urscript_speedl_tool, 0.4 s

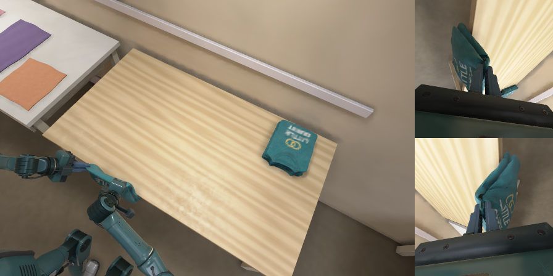R -310 916 257, -4 82 58, -40 51 -76, 8. L -468 916 336, 52 81 28, 40 -52 76, 6. Base. Camera 1844, 3 89 46, 100 -3 0

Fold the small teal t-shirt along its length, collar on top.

speedl(in_tool([0.018, -0.086, 0.065, -0.15, 0.06, 0.04]), a=5) # right
rq_move(239) # right
speedl(in_tool([0.020, 0.087, 0.065, 0.15, 0.05, -0.04]), a=5) # left
rq_move(242) # left
set_base([0.000, 0.000, 0.000])
